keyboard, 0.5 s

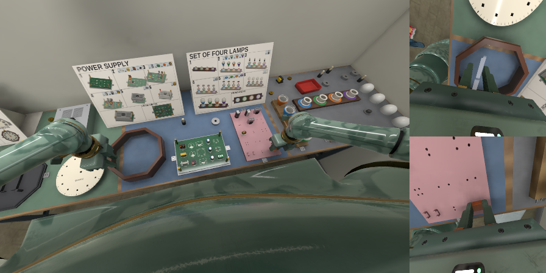R 337 610 249, -1 100 0, 98 1 21, 21. L -358 517 156, -1 100 -1, -21 1 98, 23. Base. Camera 628, 0 89 45, 100 0 0

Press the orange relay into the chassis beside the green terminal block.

R> r15 x12
